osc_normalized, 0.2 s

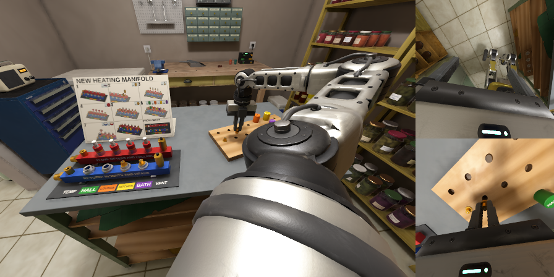R 206 -596 79, 0 0 -100, -88 -47 0, 11. L 305 264 318, 0 0 -100, 0 -100 0, 110. Base. Head -62 38. Camera 81 -76 427, 37 -69 -62, -88 -47 0

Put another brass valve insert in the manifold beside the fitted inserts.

[0.068, 0.086, 0.162, 0.000, 0.000, 0.000, 0.86, 0.000, 0.000, 0.000, 0.000, 0.000, 0.000, -1.00, 0.000, 0.000, 0.000, 0.000, 0.000]
